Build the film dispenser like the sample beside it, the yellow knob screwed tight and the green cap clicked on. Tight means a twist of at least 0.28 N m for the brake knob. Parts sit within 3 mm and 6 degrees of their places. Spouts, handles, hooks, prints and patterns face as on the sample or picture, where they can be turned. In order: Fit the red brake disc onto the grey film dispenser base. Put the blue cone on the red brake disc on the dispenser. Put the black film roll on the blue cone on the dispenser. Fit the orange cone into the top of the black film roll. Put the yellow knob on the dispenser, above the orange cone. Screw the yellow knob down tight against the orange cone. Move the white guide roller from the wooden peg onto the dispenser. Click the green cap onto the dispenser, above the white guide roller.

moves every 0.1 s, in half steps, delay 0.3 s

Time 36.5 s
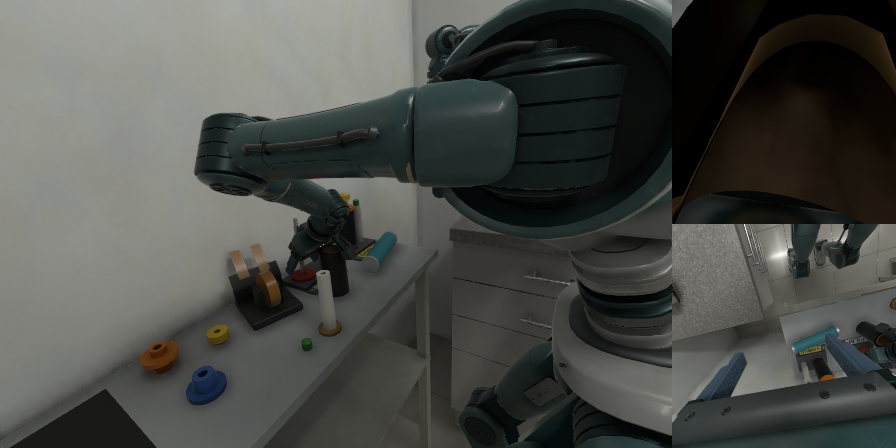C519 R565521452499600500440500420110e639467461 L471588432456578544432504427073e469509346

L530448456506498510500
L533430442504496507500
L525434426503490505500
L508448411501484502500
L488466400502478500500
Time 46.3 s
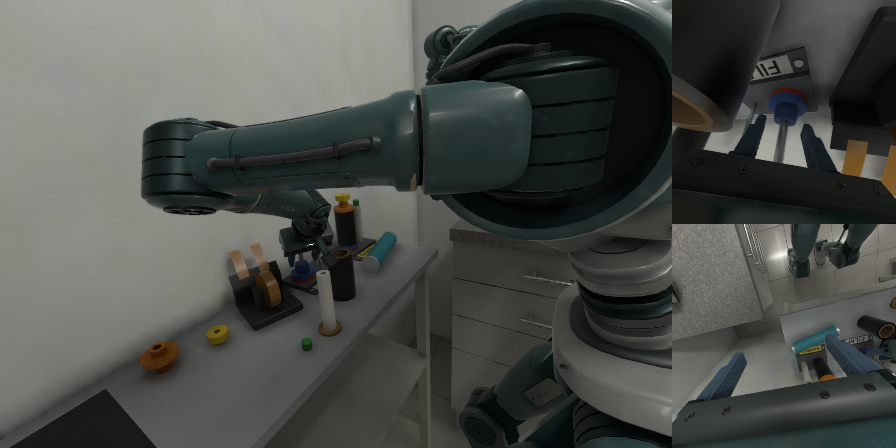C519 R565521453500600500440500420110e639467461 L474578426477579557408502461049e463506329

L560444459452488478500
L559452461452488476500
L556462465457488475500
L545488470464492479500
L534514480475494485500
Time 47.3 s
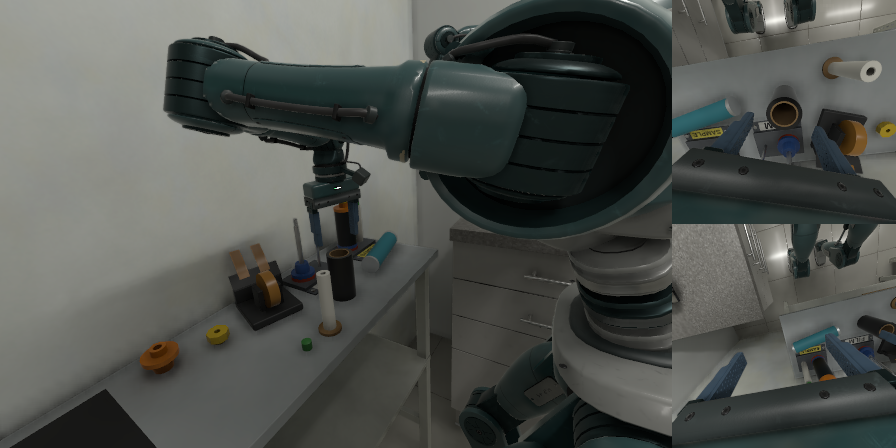C519 R565521453499600500440500420110e639467461 L496564409500600501416501447081e468490340

hold
hold
L498516500500500500490
L498536500
L500550500
L500554500
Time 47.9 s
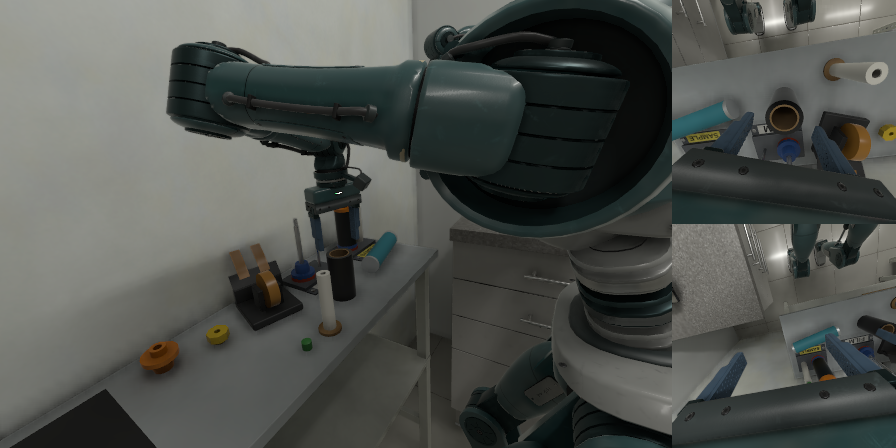C519 R565521453499600500440500420110e639466461 L496566409500600501415501447080e468491341

L500546500
L500530500
L500516500
hold
hold
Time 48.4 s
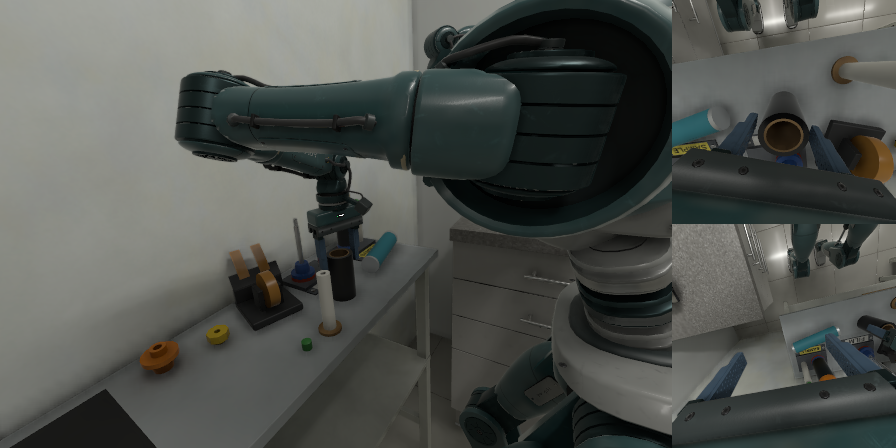C519 R565521453499600500440500420110e639466461 L496578409500600501415501447071e468498343

L500500500500500498483
hold
L500500500500500500500
hold
hold
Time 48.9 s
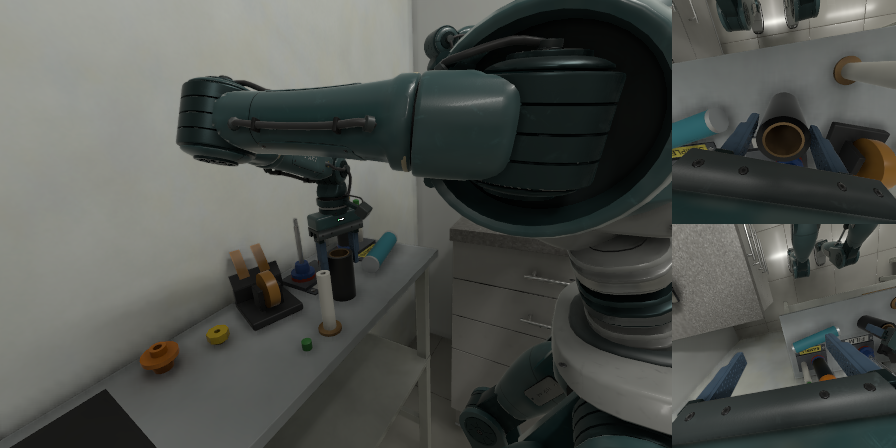C519 R565521453499600500440500420110e639466461 L496580409501600501416501447063e468499343

hold
L500478500500500500497
L500454502500498500500
L495426505500492500500
L489408510500484500500
L477400519500470500500e510446494
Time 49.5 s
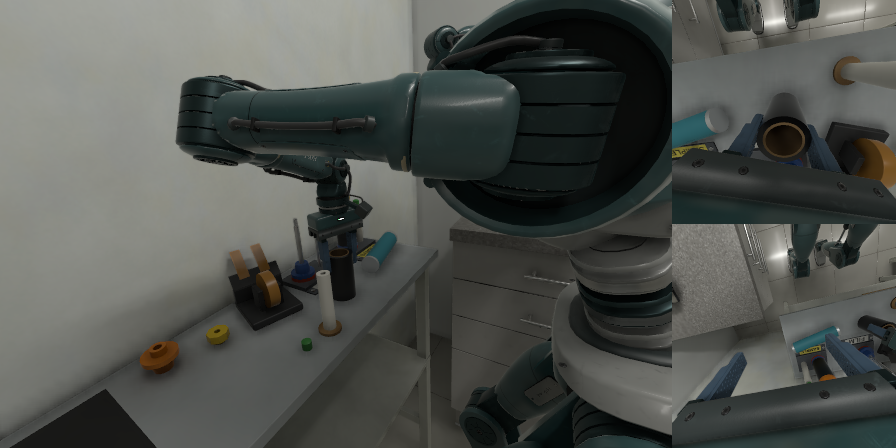C519 R565521453500600500440500420110e639466461 L496577409501600501416501446057e468497343

L467402527500454500500
L458408535500442500500
L451414539500434500500
L448414543500428500500
L448416543500426500500
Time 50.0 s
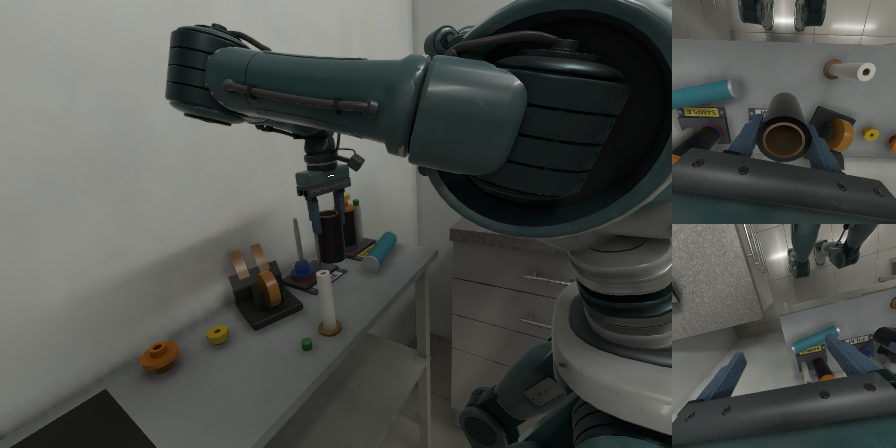C519 R565521453500600500440500420110e639467461 L491555413501600501430501429057e470486341

L448426543502428500500
L448438543502430500500
L458474535500442500500
L471512524500460500500
L482534514500478500500e505514514
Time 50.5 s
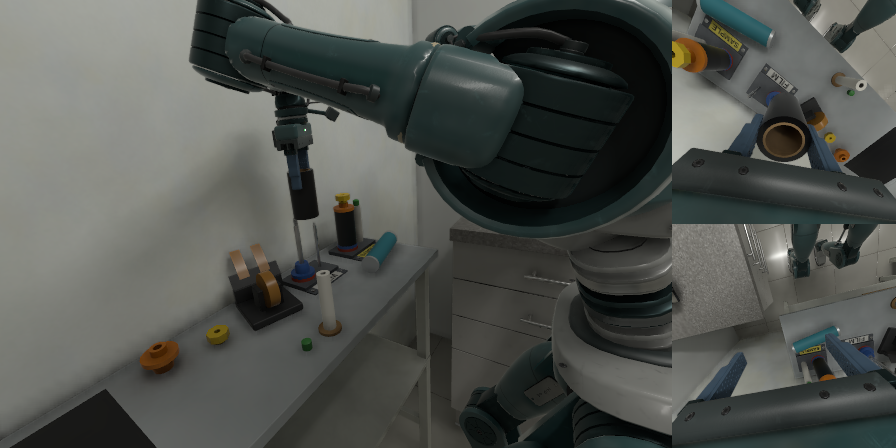C519 R565521453500600500440500420110e639467461 L476531425501600501495501400057e478478351

L490536506502490500500e498510501
L498522501
hold
hold
hold
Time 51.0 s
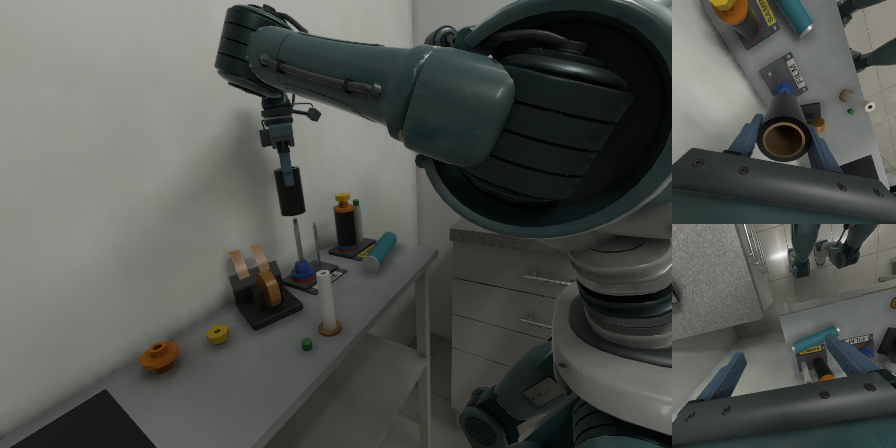C519 R565521453500600500440500420110e639467461 L471535430501600501522501402057e479481354

hold
L501512502
L501526502498500501500
L501538502
L502544500
L500560500
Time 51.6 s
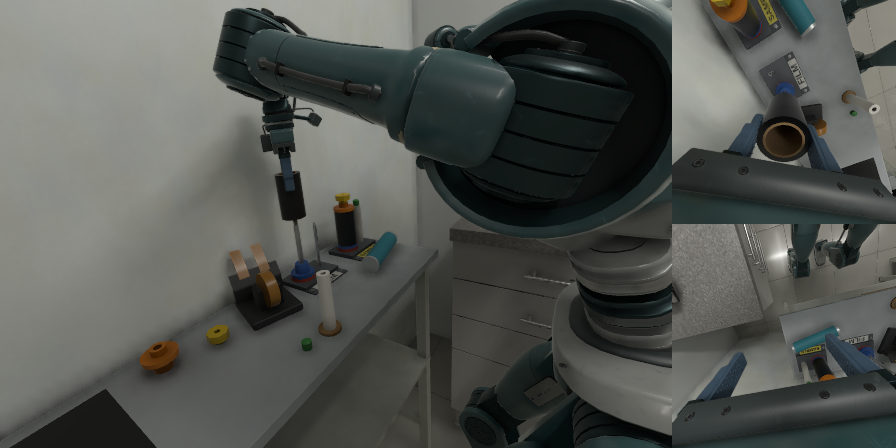C519 R565521453499600500440500420110e639467461 L471537430500600501522501402057e479481354

L500578500
L500588500
L500590498
L500580498
L500566500
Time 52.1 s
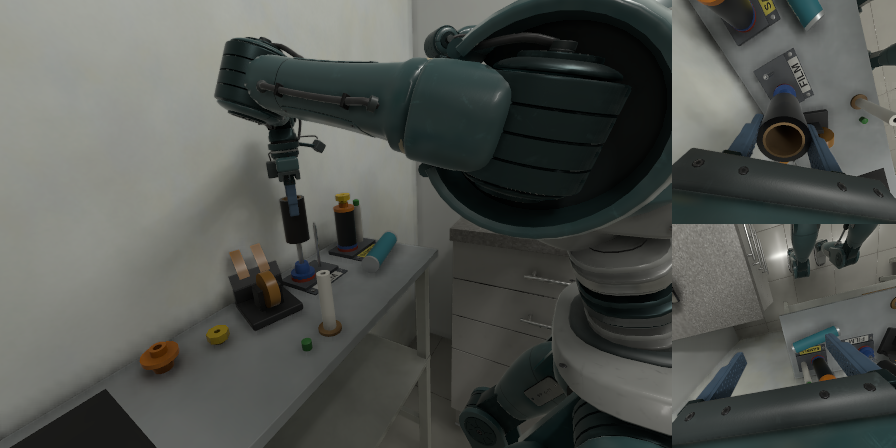C519 R565521453499600500440500420110e639467461 L471554431500600500522500402057e477488355

L500546500
L500530500
L500514500
L500504500500500500513
hold
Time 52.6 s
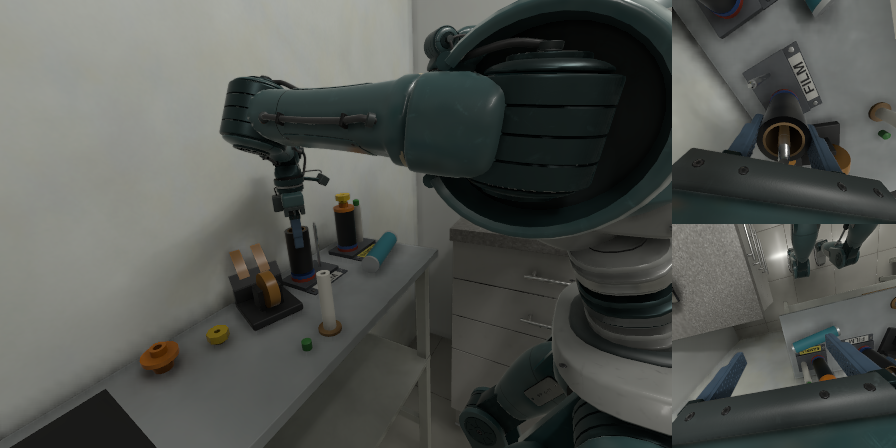C519 R565521453499600500440500420110e639467461 L471572430500600500522500402057e476499357

hold
hold
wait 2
L500480500
L500456500e501470494
L495428495e499458487
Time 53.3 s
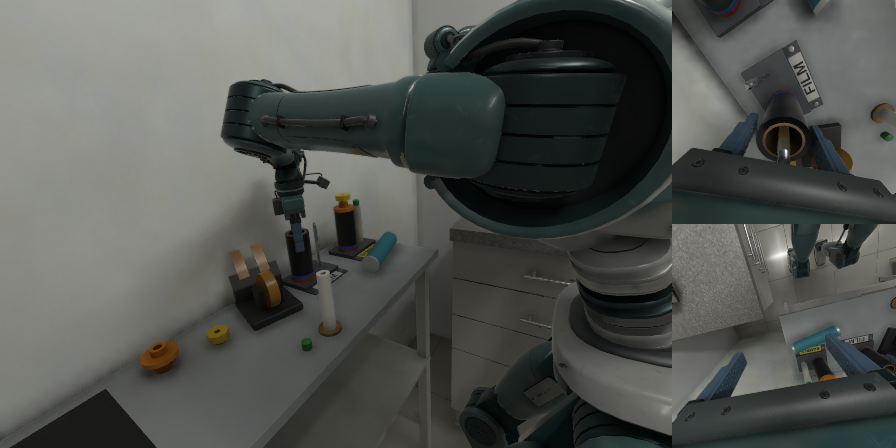C519 R565521453499600500440500420110e639467461 L471573430500600500522500402070e476499357

L485416484500496500500e495452478
L468424463500492500500
L451448440500488500500
L440480425500484498500
L433504420500482498479
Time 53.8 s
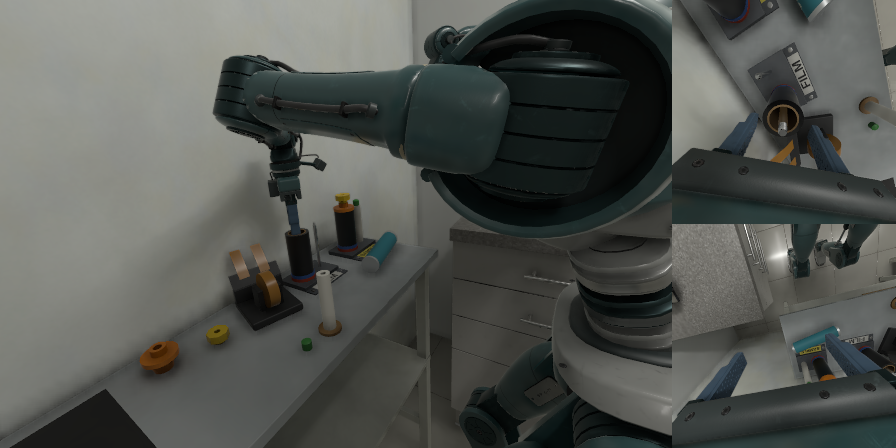C519 R565521453500600500440500420110e639467461 L469557428500600501523501403070e474489352

L433524422498482500500
L433532422498482500500
L435534422500484500500e479510437
L435534422500484500500
L435534422500482500500
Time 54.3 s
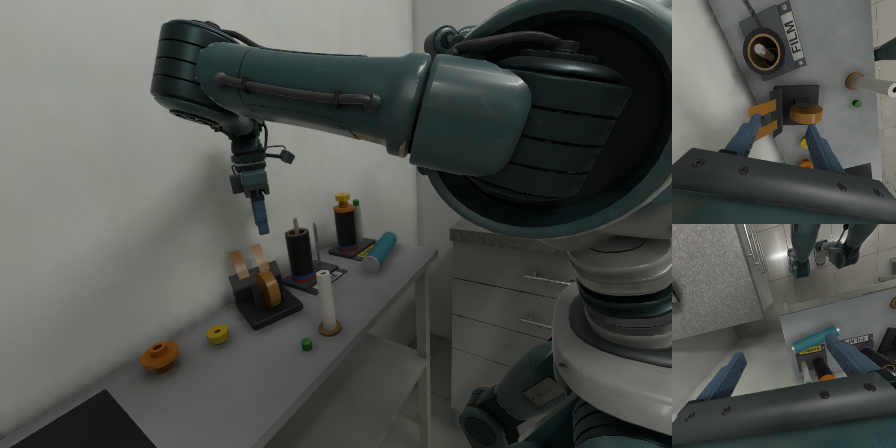C519 R565521453499600500440500420110e639467461 L452556408500600501538501407053e466489333

L437536422500482500500
L437536422500484500500
L435536420498484500500
L435536422498482501500
L434536424500482502500e496518466
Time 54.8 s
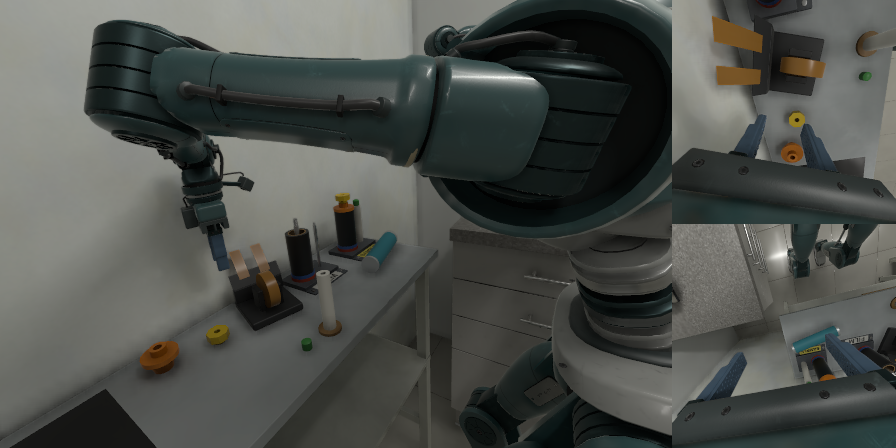C519 R565521453499600500440500420110e639467461 L436564389500600501551501414049e463492319

L439538429500484500500e499518473
L448540436500486500500
L465540456
L483534479500496500500
L495520495
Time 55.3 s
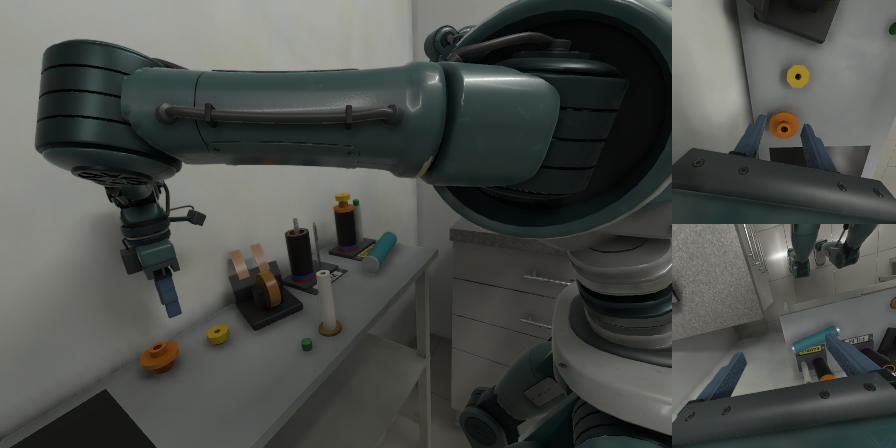C519 R565521453499600500440500420110e639467461 L419574368500600501564500423049e461498309

L500508500
hold
hold
hold
L500518502500500500490
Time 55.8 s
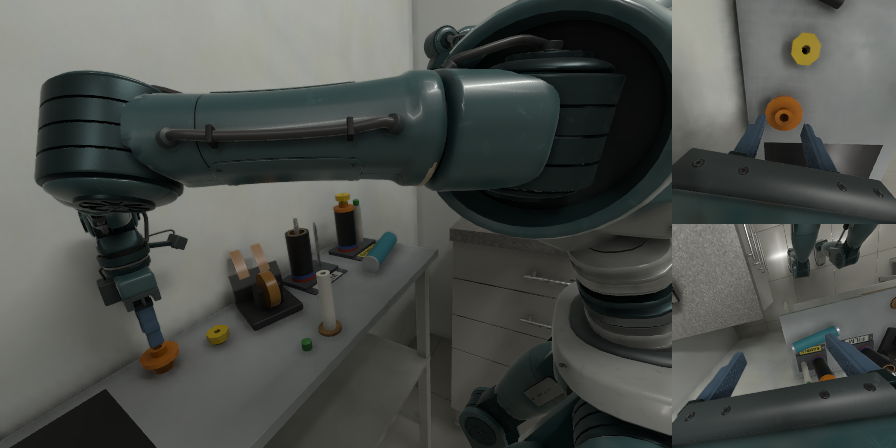C519 R565521453499600500440500420110e639467461 L414581362500600501567500426049e461502308

L500536502
L500540502
L500532500
L500518500500500502500
hold
hold
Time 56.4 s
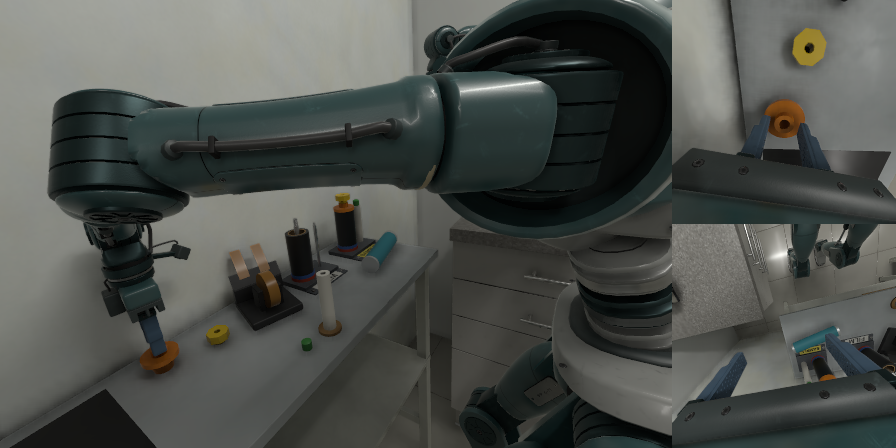C519 R565521453500600500440500420110e639467461 L414587362501600501567500426039e461505309

L500498500500500500482
L500500500
hold
hold
hold
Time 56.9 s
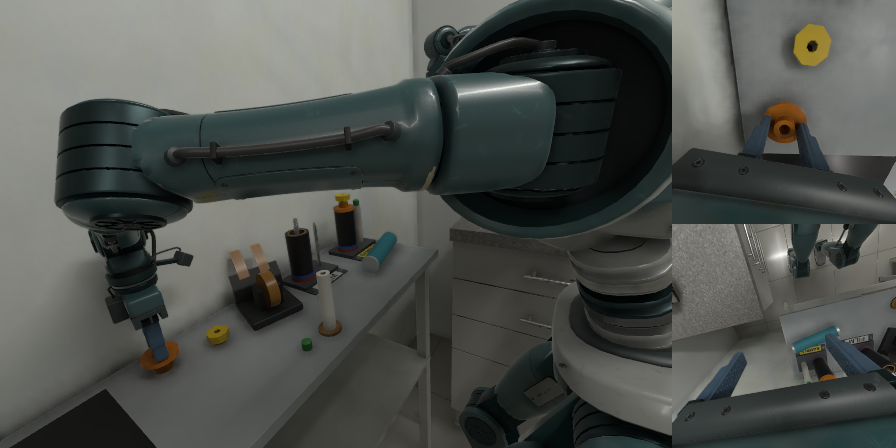C519 R565521453499600500440500420110e639467461 L414589362500600500567501426033e461506310

hold
L502478500
L505456505500498500500
L520440526500494500500
L541440549500490500500
L555444569500486500500e504460526
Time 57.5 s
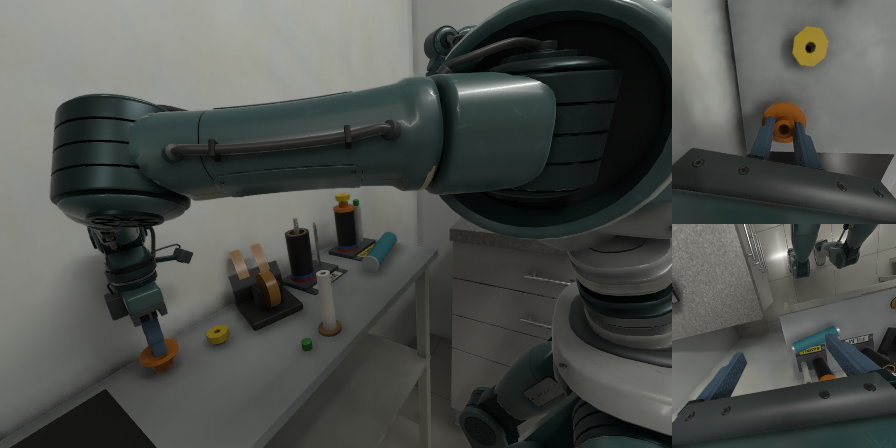C519 R565521453500600500440500420110e639467461 L414586363500600500567501426026e461505309

L564450576500482500500e503464536
L567454578500482498500e506466541
L567454580500482498500
L567456580500482500500
L568454583500482500500
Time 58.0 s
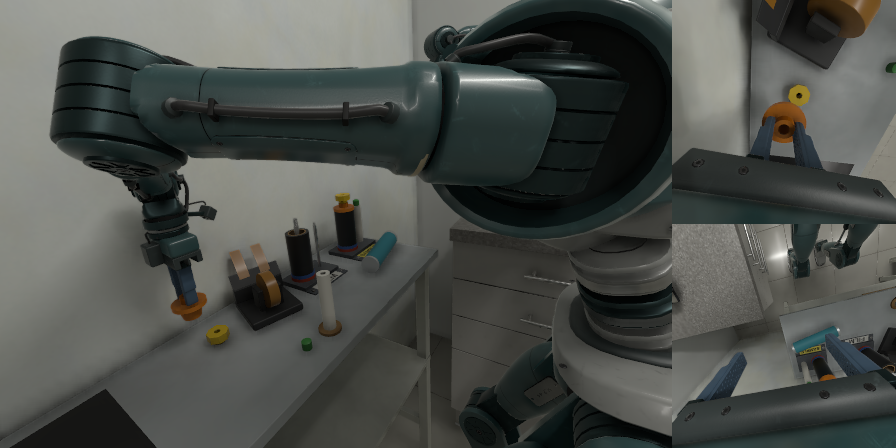C519 R565521453500600500440500420110e639467461 L429570380500600501577501436026e462494315

L567454578500484500500
L565454578500484500500
L565454578500482500500
L565454580502482500500
L567454580502482500500e535474568
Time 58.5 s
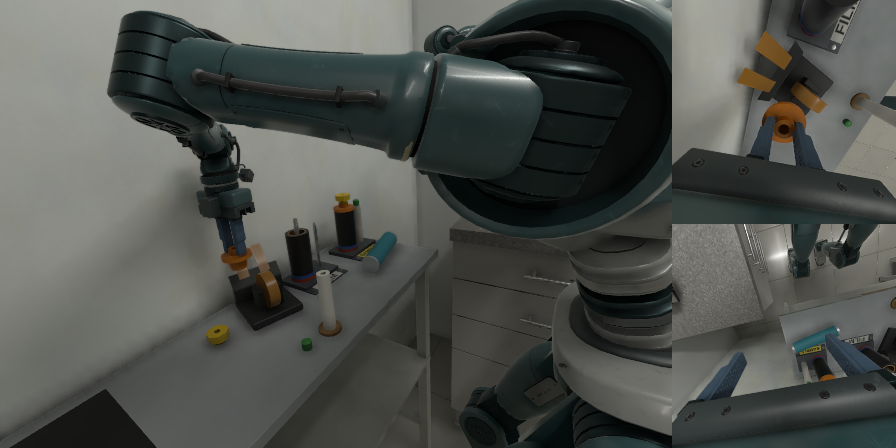C519 R565521453500600500440500420110e639467461 L446559400500600500585500448026e465489327

L567454580500482500500e542476572
L564458576500484500500e542484570
L557466568500486500500e542492562
L539484549500490500500
L524502529502494500500
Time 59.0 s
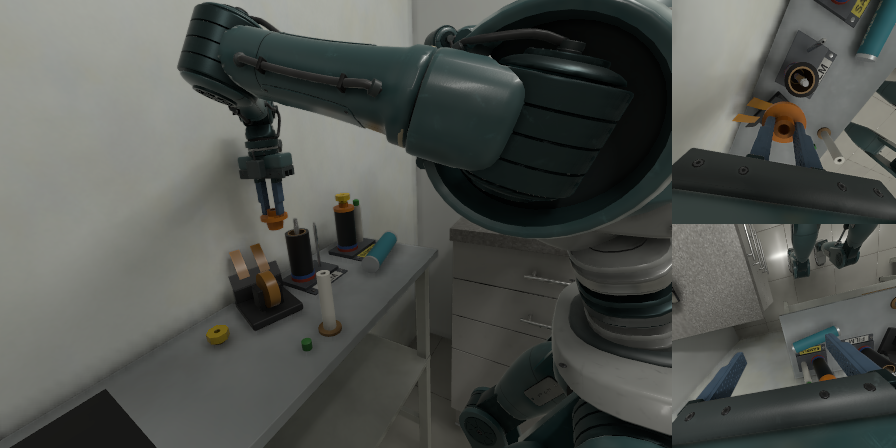C519 R565521453500600500440500420110e639466461 L463547421500600500593500463026e473482345

L509508513
hold
hold
hold
hold
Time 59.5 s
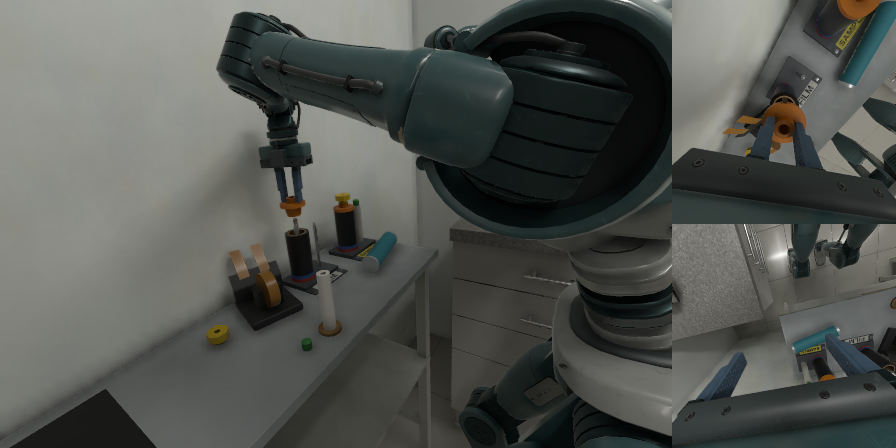C519 R565521453499600500440500420110e639467461 L471545431499600500595501469026e480482356

L500514498
L500526498499500498500
L500536498
L500540500
L500548500
L500552500
L500544500
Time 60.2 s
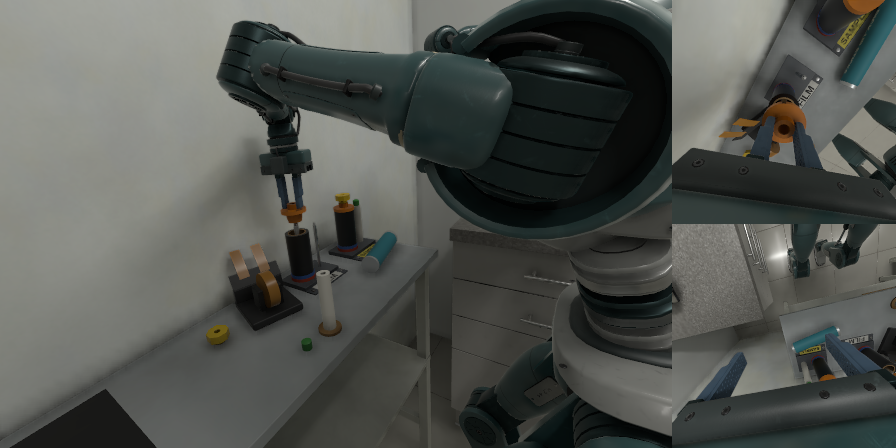C519 R565521453499600500440500420110e639467461 L471550430501600500595499469026e479485356

L500530500
L500516500
L500506500500500500512
L500502500
hold
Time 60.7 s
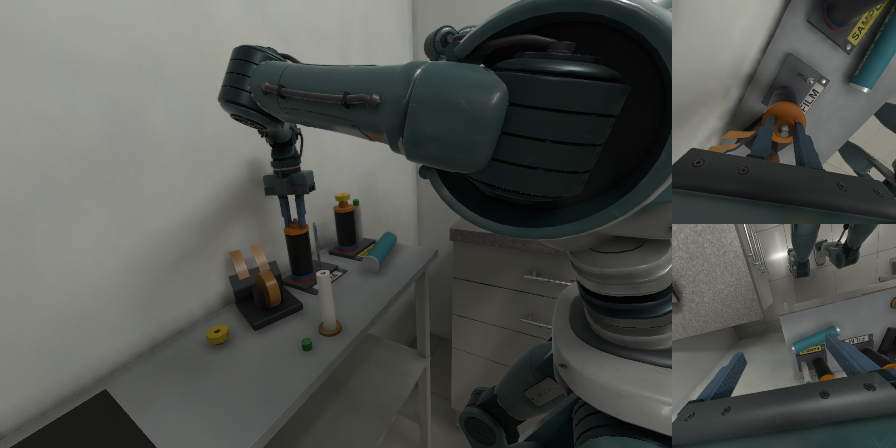C519 R565521453499600500440500420110e639467461 L471561430500600500595499469026e478490357

hold
hold
hold
L494490482500498500523
L487482462
L472480437501490502500
